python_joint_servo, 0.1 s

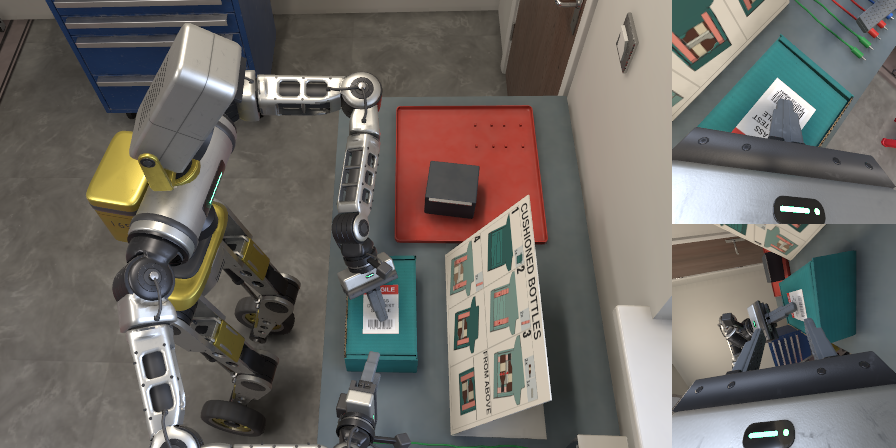R joints 52 61 -62 79 -31 72 -8, 467 -226 162, 3 95 -30, 6 -30 -95, 55. L joints 87 17 -106 103 -126 46 51, 453 -85 101, 38 -48 -79, -78 -62 0, 0. Torso joints 440. Base. Camera 587 -654 1438, -18 49 -85, 97 23 -7
right.servo_j([0.912, 1.071, -1.077, 1.375, -0.549, 1.259, -0.138])
right.gripper.move(0.055)
left.servo_j([1.521, 0.298, -1.843, 1.798, -2.205, 0.807, 0.887])
left.gripper.move(0.000)
torso.move(0.440)
base.move(0.000, 0.000, 0.000)

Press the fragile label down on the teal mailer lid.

right.servo_j([0.914, 1.076, -1.076, 1.383, -0.549, 1.257, -0.132])
left.servo_j([1.519, 0.245, -1.843, 1.748, -2.197, 0.804, 0.892])
torso.move(0.438)
